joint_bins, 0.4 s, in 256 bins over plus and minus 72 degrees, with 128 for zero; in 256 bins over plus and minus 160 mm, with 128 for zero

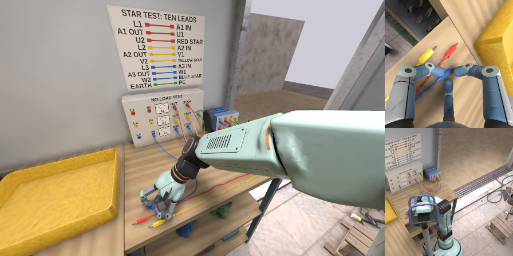R joints -8 -9 123 47 51 -44, 368 196 868, 9 61 -79, 92 26 30, 20, tips 0 -18 132, 16 9 132, -15 9 132. Torso joints 40. Base. Head -24 30. Camera 101 173 1307, 79 -35 -51, -41 -91 0

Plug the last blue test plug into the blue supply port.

127 130 129 130 125 125 36 128 128 128 128 128 128 128 128 128 128 128 128 128 128 128
